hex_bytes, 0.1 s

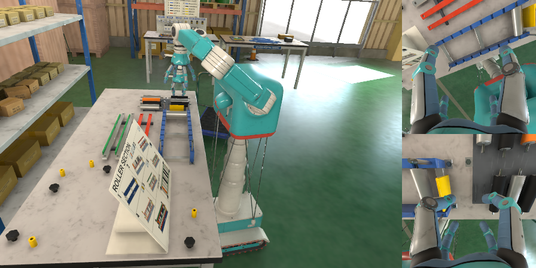R -111 593 1570, -1 100 -1, 66 1 75, 65, tips 0 -40 123, 39 0 123, 0 39 123, -39 0 123. L -76 379 1174, 0 100 0, -44 0 90, 126, tips 0 73 123, 73 0 123, 0 -73 123, -73 0 123. Base. Camera 1586, 3 49 87, 100 -6 0

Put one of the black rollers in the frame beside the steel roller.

8B28D684880080080079F800800800800800800800800800800800800800800800800800800000800800800800800800800800800800800800800800800
